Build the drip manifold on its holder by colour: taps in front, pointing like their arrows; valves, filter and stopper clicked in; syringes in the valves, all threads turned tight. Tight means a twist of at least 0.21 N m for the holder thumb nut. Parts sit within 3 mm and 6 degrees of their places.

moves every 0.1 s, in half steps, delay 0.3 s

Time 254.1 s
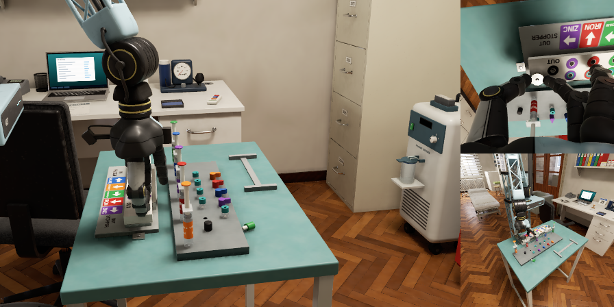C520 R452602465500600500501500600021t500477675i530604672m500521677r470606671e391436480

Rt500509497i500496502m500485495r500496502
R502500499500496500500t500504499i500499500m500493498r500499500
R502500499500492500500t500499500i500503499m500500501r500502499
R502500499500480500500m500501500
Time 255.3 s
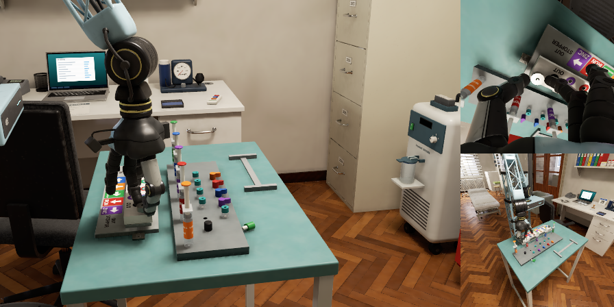C520 R453602465499600500435500576029t500473676i530600674m500525678r470602673e388438473

Rt500504500m500495500
R501500502500512500500t500502499i500501499m500495498r500501499
R501500502500534500500t500506498i500497503m500489496r500496503
R501500502499558498500t500510496i500493506m500483493r500493506
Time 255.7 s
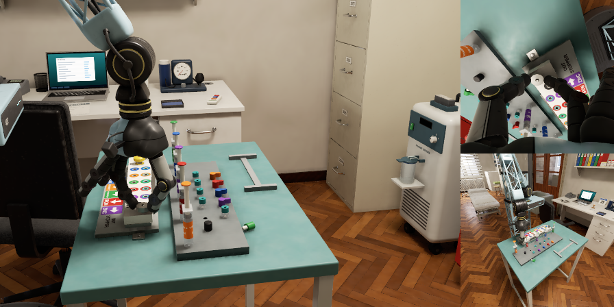C520 R452602464499600500408499540025t500475676i530623658m500523678r470623658e384439466

R502500499499584498500i500493506m500483494r500492506
R503500501500600500500t500510497i500492506m500483494r500492506
R502500499502608499500i500492506r500492506
R502500499500598500500i500492506r500492505
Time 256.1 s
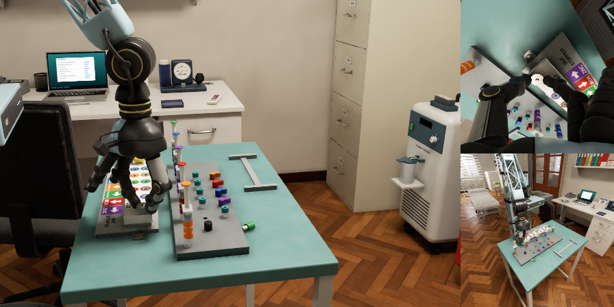C520 R452602465500600500425500567022t500477675i530620661m500521677r470619661e386438469

R502500499500574500500i500492505r500492505
R504500499500548500500i500494504r500492505
R502500499500522500500i500497502r500492505
Ri500496502r500492505
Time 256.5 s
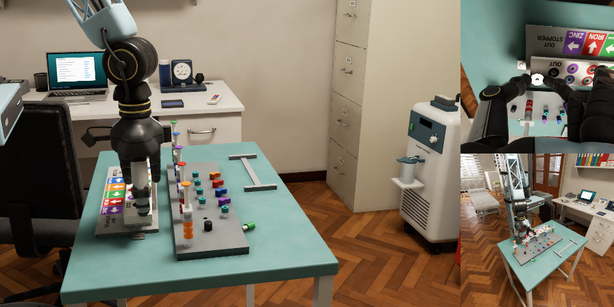C520 R452602465500600500494500600021t500477675i530609669m500521677r470608669e391436479

hold
hold
R500500500500500500500i500497502
Ri500496502
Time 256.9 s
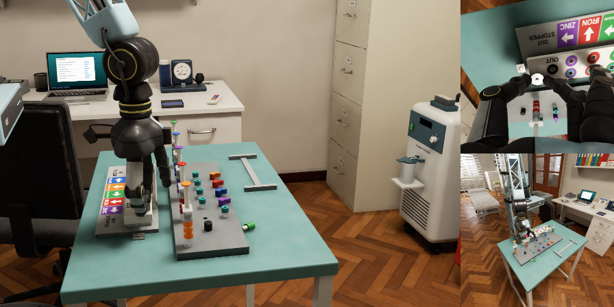C520 R452602465500600500504500600021t500477675i530604672m500521677r470600674e391436481

hold
Ri500499500
R500500500500500500500i500498500
hold
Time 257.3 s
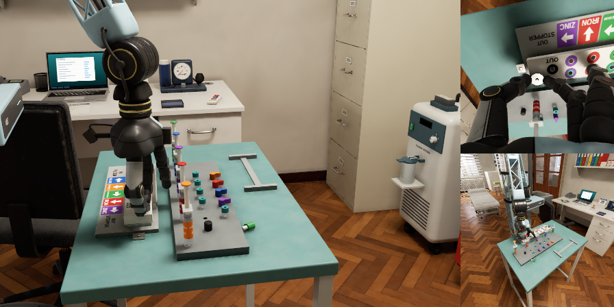C520 R452602465500600500505500600021t500477675i530600675m500521677r470598675e391436481

Ri500496501
hold
Rt500507498i500499501m500487496
R502500499500496500500t500503499i500501500m500496499
R502500499500488500500t500499500i500502499m500501500
R502500499500476500500
R502500499500460500500t500499500
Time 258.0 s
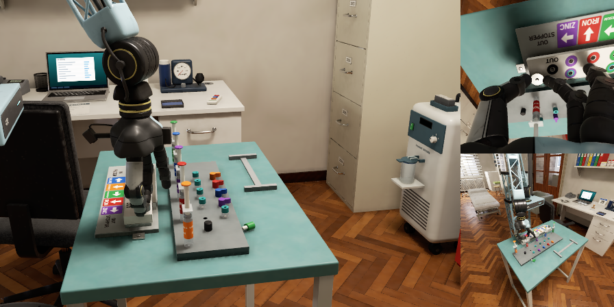C520 R452602465500600500504500600022t500477675i530595676m500521678r470598675e391436481

R500502500500432500500t500499500m500500499
R498502501500408500500t500497500m500502500
R498500501500396500500t500496500m500503500
R498498501500394500500t500500501i500524485m500501500r500518489
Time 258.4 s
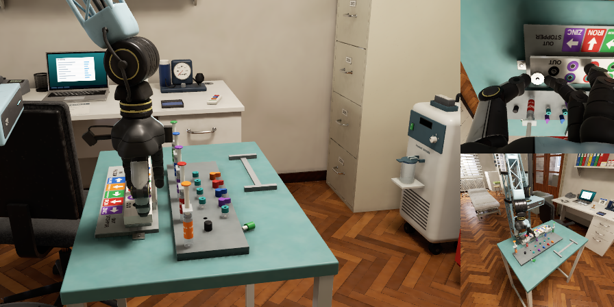C520 R453602465499600500481500598025t500475675i530597675m500524678r470598675e390436479

R497500499500412500500t500504500i500528482m500496500r500527481
R499500498502436499500m500496500r500523483
R500500500502466499500t500505500m500496500
R500500500500494500500t500501500i500502498m500498500
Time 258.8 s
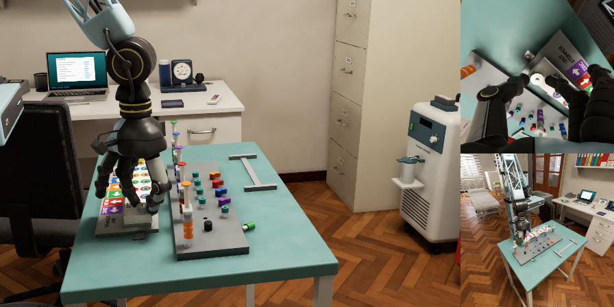C520 R452602465499600499419500559029t500473676i530609668m500526678r470608670e386438470

R501500502500520500500t500505498i500498501m500491497r500501499
R501500502500540500500t500509496i500494505m500485494r500497503
R500500500500566500500t500510496i500493506m500483494r500493506
R501500502500590500500t500510496i500492506r500491507
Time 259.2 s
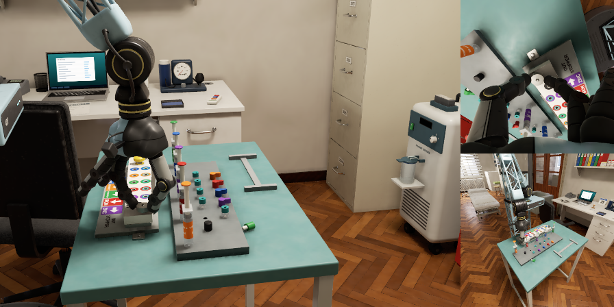C520 R452602465500600500410500543025t500476676i530624658m500524678r470622660e384440466

R503500501500604500500i500492506m500483494r500492506
R503500501500606500500i500492506r500493505
R503500501500590500500t500510497i500492505r500495503
R502500499500568500500i500492505r500496503
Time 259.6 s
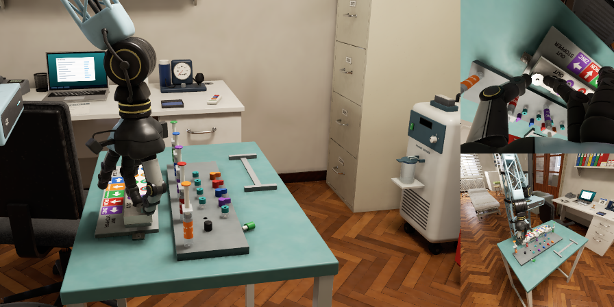C520 R452602465500600500444500583021t500477675i530616664m500522677r470614666e387438471

R502500499500540500500i500492505r500496502
Ri500492505r500496502
Ri500493504r500499500
hold
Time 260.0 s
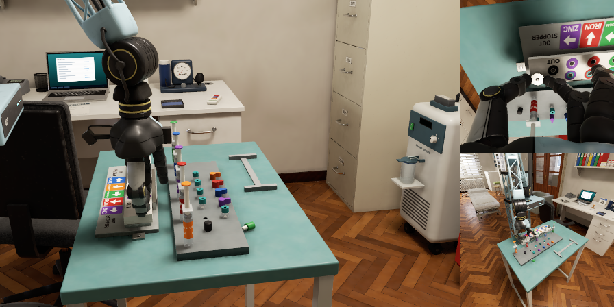C520 R452602464500600500501500600021t500477675i530606671m500522677r470608670e391436479

Rt500509497m500486495r500506497
R502500499500496500500t500504499i500501500m500493498r500503498
R502500499500492500500t500499500i500502499m500500501r500499501
R502500499500482500500m500501500r500496502
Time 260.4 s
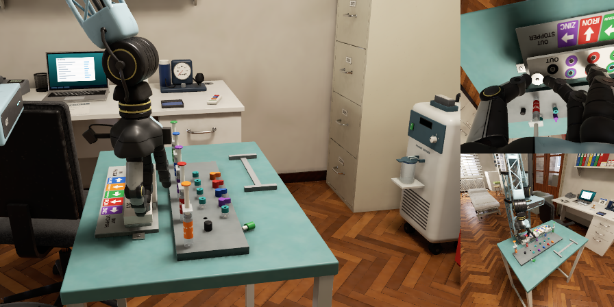C520 R452602464500600500504500600021t500477675i530599675m500521677r470602674e391436480

R502498499500468500500t500499500r500495503
R500498500500442500500t500499500m500500499
R498500501500416500500t500497500i500505497m500502500r500503498
R498500501500400500500t500495500i500506497m500504500r500507496
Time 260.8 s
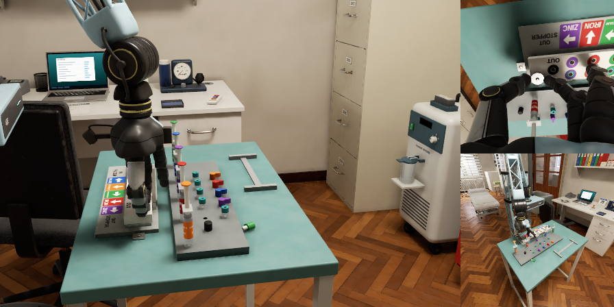C520 R453602464500600500495500600025t500476676i530600674m500523678r470601675e391436479

R498500501500396500500t500496500
R498502501504410505500t500497500i500511493r500513491
R500506500509432512500t500501500i500518486m500500501r500519485
R502508499509460512500t500505500m500496500
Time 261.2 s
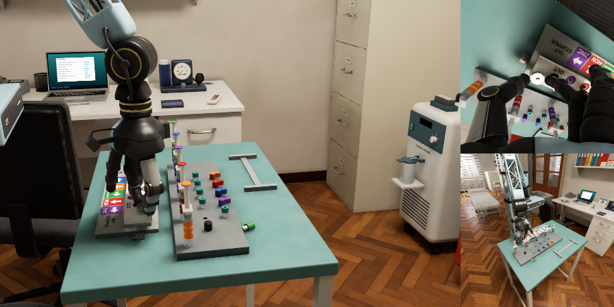C520 R453602465499600500438500578030t500472676i530606671m500526678r470604673e387437473

Rm500495500
Rt500505500m500494500r500508493
R498500501500504500500t500499500m500495500
Rm500495500
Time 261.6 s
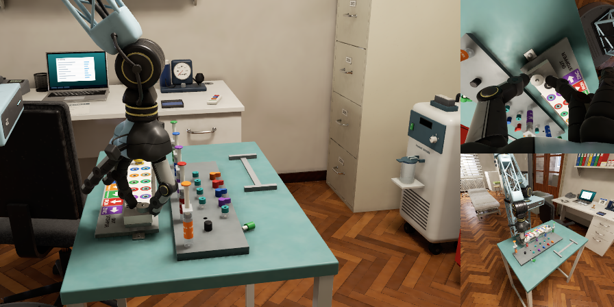C520 R452603465492600504411492544028t500474676i530623658m500525678r470619662e386443462

R500500500500504500500t500510497i500499501m500487495r500502498
R500500500500510500500t500524490i500493506m500468484r500499501
R502500499500520500500t500536482m500452470r500495504
R500500500500534500500t500536481i500492506m500450467r500493506
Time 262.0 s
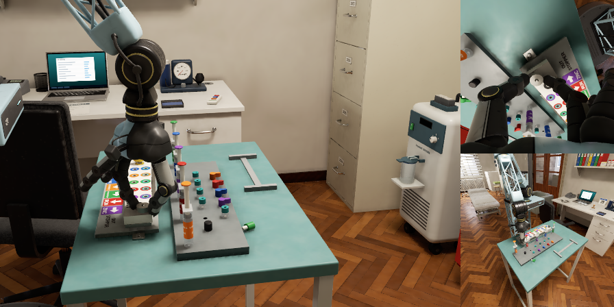C520 R452603465492600504412492546025t500473676i530624657m500521679r470622660e386443463

R500500500500546500500t500535482i500492506r500492506
R500498500501554502500i500492506r500492506
R500498500500556500500i500492505r500493505
R500498500500546500500i500492505r500494504
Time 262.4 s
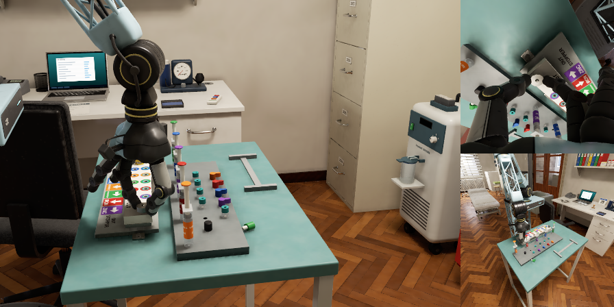C520 R452603465494600505425492565020t500477675i530615665m500520677r470615665e387442465

R500498500500534500500t500534483i500492505r500497502
R500498500500520500500i500492505r500498501
Ri500492504r500498501
hold
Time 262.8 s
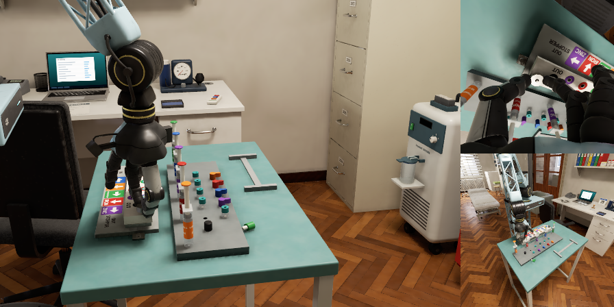C520 R452603465495600507449491585020t500477675i530607670m500520677r470608670e388441467

Rr500497502
Ri500496501r500496502
hold
hold
R500496500r500498501
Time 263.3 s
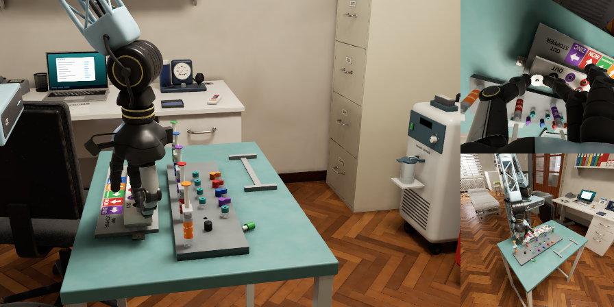C520 R452603465496600507454492588020t500477675i530597675m500520677r470605672e388441468

Rr500497501
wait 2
R500496500500514500500r500496501
R500496500500530500500
R500496500500548500500
R500496500500560500500
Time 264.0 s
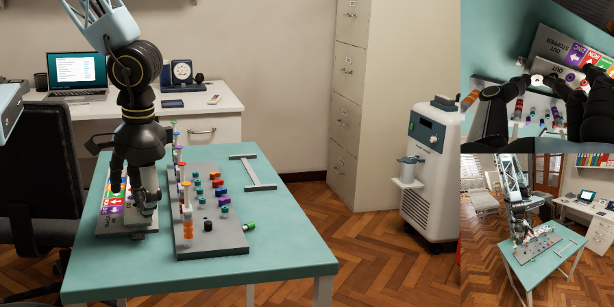C520 R452603465496600507454492589020t500477675i530594676m500520677r470598675e388440468

R500496500500554500500
R500496500500540500500
R500496500500522500500
hold
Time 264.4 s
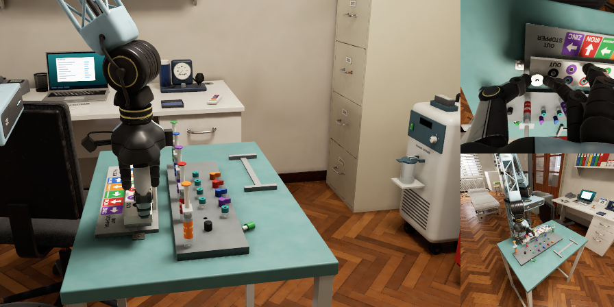C520 R452603464498600508489492599020t500477675i530594676m500520677r470594676e389439472

hold
hold
hold
hold
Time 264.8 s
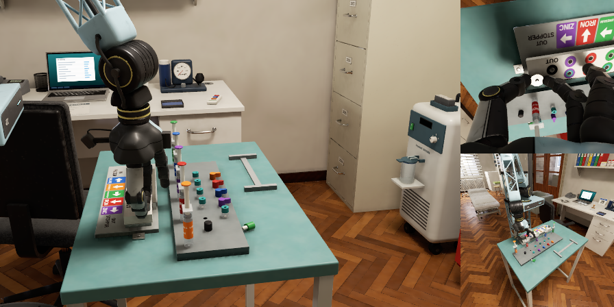C520 R452603464499600508502492600020t500477675i530594676m500520677r470594676e389438473

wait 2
R500494500500498500500t500518493m500471487
R500494500500492500500t500501500m500499500
R500496500500480500500t500499500m500501500
R500496500500466500500
R501498502500438500500t500500499
R499500503500412500500t500499499i500502499m500500499r500502499
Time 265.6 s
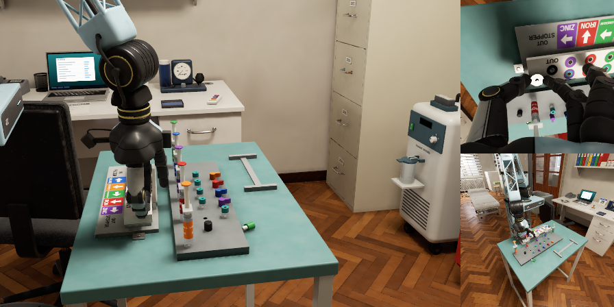C520 R452603464499600508497491600023t500476675i530594676m500522678r470594676e389439472

R498502501500400500500t500496499i500504498m500504499r500504498
R500500500500402500500t500496500
R501498502500418500500t500496500m500503500
R501500502500440500500t500499501i500528482m500499501r500527482
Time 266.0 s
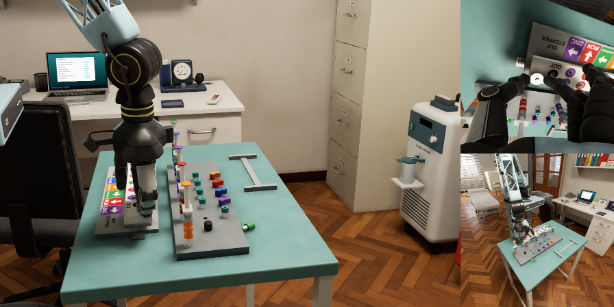C520 R452602465495600507448491585026t500474675i530595676m500523678r470595675e387441466

R498500501500468500500t500502501m500497501
R500500500m500496500
R500500500500502500500t500504501m500495500r500508494
R500500500500504500500t500504500m500495500
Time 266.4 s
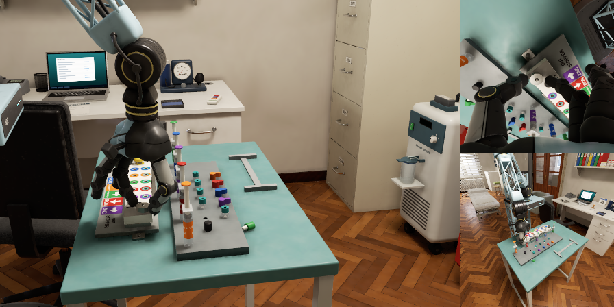C520 R452602465492600504413491549033t500470675i530603671m500526678r470603671e386443463

R500500500500504500500t500504500m500495500
R500500500500506500500t500501500m500498500
R500500500500512500500t500514495i500497503m500479491r500496504
R500500500500522500500t500527488i500493506m500460478r500493506
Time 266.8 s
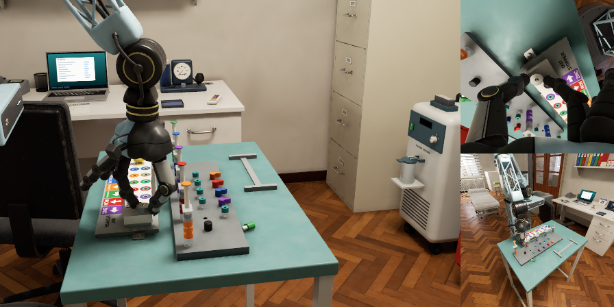C520 R452602465492600504411491545025t500474676i530624657m500522678r470625656e386443462

R500500500500538500500t500536482m500449466r500493506
R502500499500548500500i500492506m500450467r500492506
R500498500500544500500i500492506r500492506
R500498500500532500500i500492506r500492506
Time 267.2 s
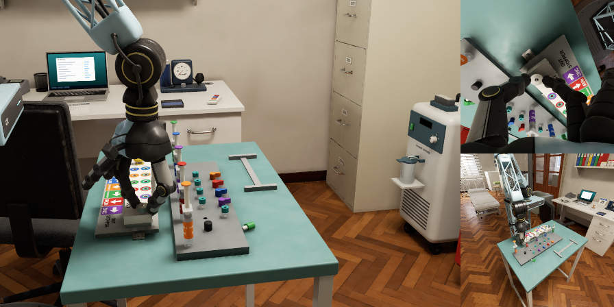C520 R452602465492600505416491553021t500476675i530622659m500520677r470622659e386442463

R500500500499518498500i500492505r500492505
Ri500492505r500492505
R500498500500502500500i500492505r500492505
Ri500492505r500492505
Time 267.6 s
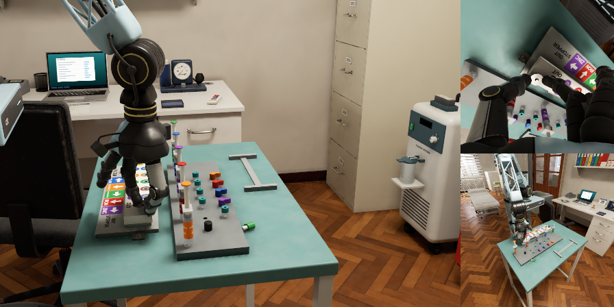C520 R452602465494600507435491575020t500476675i530612667m500519677r470613667e387441465

Ri500492504r500493504
hold
R500500500
R500502500i500497501r500498501
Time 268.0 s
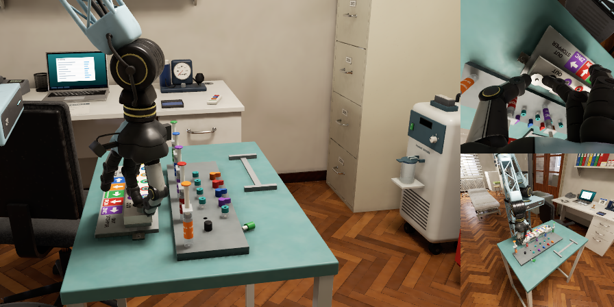C520 R452602465494600507437491577020t500477675i530603673m500519677r470603673e387441465

R500504500
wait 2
R500502500500530500500
R500502500500552500500
R500502500500542500500
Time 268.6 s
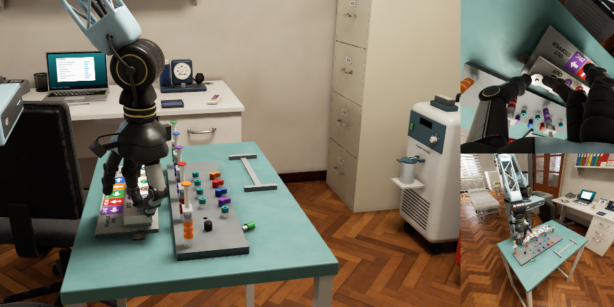C520 R452603465494600507436491577020t500477675i530595676m500520677r470598675e387441465

hold
hold
R500500500500500500500
hold
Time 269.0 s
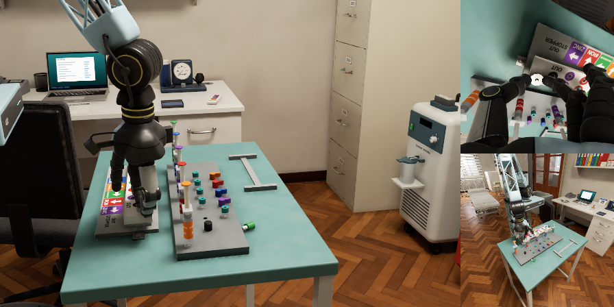C520 R452603465496600508457491590020t500477675i530595676m500520677r470598675e387441467

hold
hold
Rt500530486m500455474
Rt500513495m500479492
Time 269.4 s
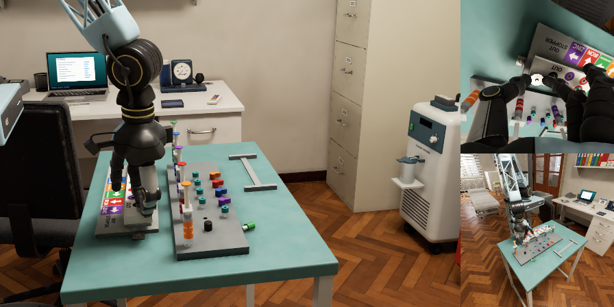C520 R452602465496600508456491589021t500476675i530595676m500520678r470598675e387441467

Rt500499500m500499500
Rm500501500
hold
Rt500499500
Rt500498500m500500499
Rt500496500m500503500
Rt500496500m500503500
hold
Rt500499500i500513493m500503500r500512493
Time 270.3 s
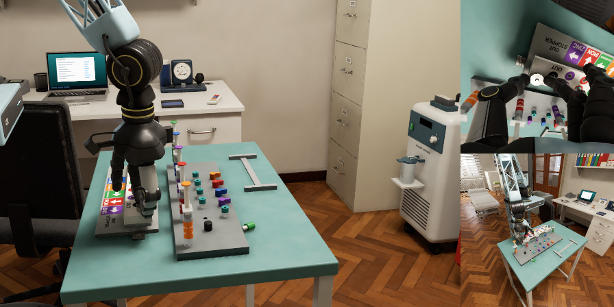C520 R452602465496600508456491590026t500474675i530595676m500523678r470598675e387441467

R500494500i500517491r500516490
R500488500500502500500i500527482m500499500r500525482
R500482500t500503500m500496500
R500476500500502500500t500504500
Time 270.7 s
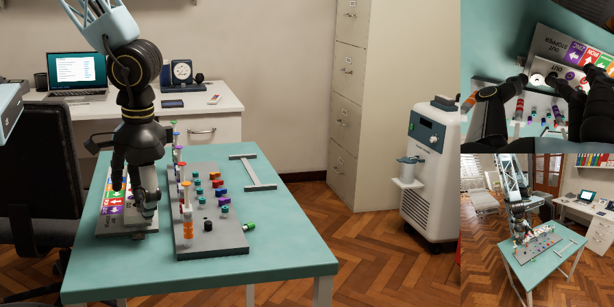C520 R452603465496600508457491590033t500470675i530601673m500526678r470603673e387440467

R502454506m500497500
R507426512t500504500
R522406535t500504499i500499501m500493498r500499501
R540400562t500499500i500501500m500500501r500501500
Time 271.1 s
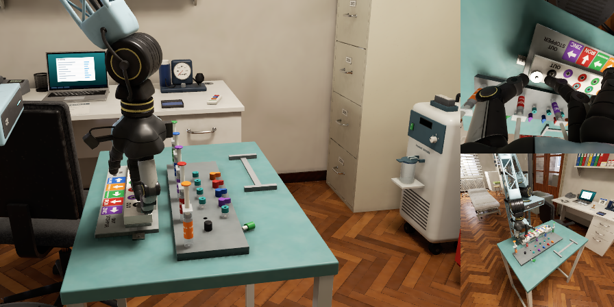C520 R452599464496600508458491590028t500472675i530623658m500524678r470623658e385439468

R554418587t500500501m500499500
R563440600500502500500t500507498i500497503m500491497r500496503
R567470605500510500500t500501500i500500499m500501500r500499500
R567496605500520500500t500500501i500500499
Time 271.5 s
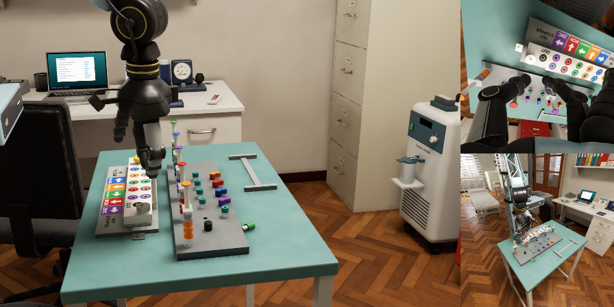C520 R457581471496600508458491590021t500476675i530624658m500519677r470624657e378431478

R563524600498530501500i500502498r500503498
R561546595497538499500m500503501
R555570590497540499500
R553588585499540498500
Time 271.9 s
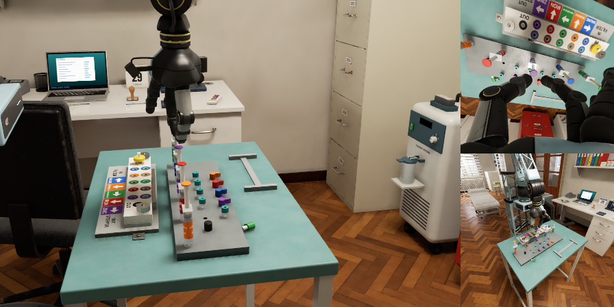C520 R471573493497600507465492593018t500477675i530623658m500519677r470623658e385430487

R542596566499532498500
R522592537499518498500
R509568512
R503540501
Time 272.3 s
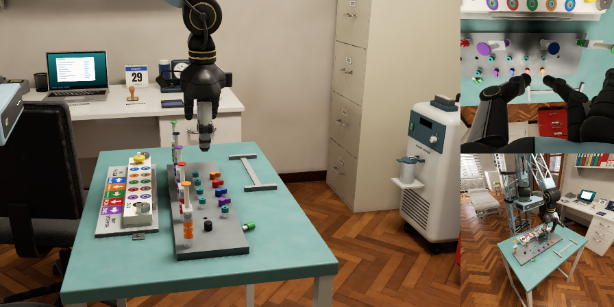C520 R484589514498600506496494600023t500476676i530625657m500522678r470625657e406440497

R499518498
R497506499499500498500
hold
R500500500
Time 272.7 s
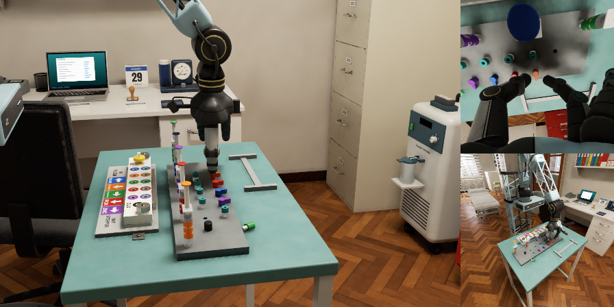C520 R486601517499600506501494600023t500476676i530625657m500522678r470625657e413445497

hold
hold
hold
R499504498
R499510496
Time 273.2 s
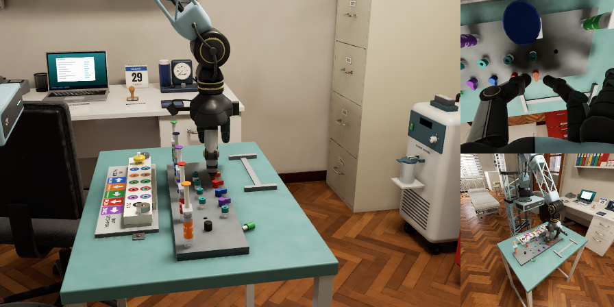C520 R486602517500600505501495600023t500476676i530625657m500522678r470625657e413445498

R497516497
R497520499
R499520498
R499516498t500503500m500499500
Rt500506500m500495500
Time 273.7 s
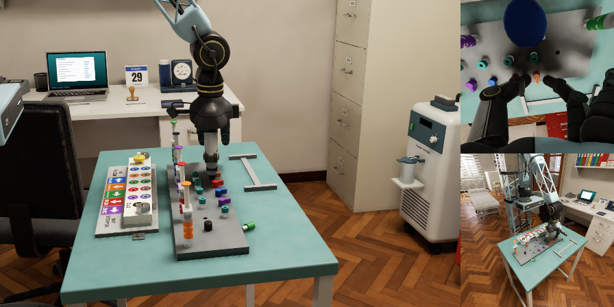C520 R486604516500600505501495600023t500476676i530625657m500522678r470625657e414446497

hold
R501502502t500506500m500495500
Rt500506500m500495500
Rt500501500m500499500
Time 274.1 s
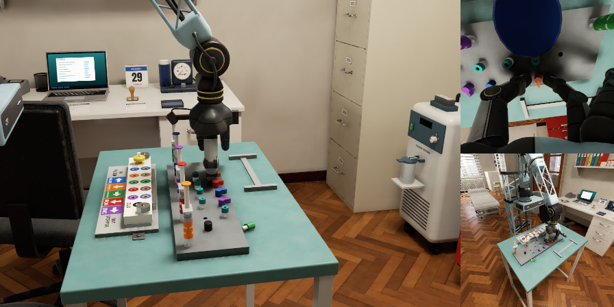C520 R485607516500600505501495600019t500478676i530625657m500520678r470625657e416447497

Rt500503499i500497503m500495498r500498501
Rt500503498i500493506m500494497r500495504
R500500500t500505498i500493506m500493497r500494505
R498490501i500492506m500494498r500492506
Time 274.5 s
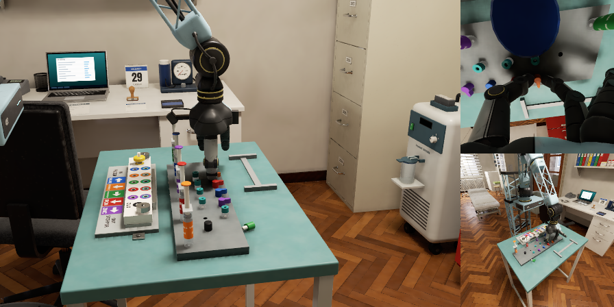C520 R486607516500600505501495600012t500482677i530625657m500517679r470625657e416447497

R498476501i500493506r500492506
R498444501502504499500i500493505r500492506
R493416498500512500500r500493505
R482398496500534500500t500504499i500501499
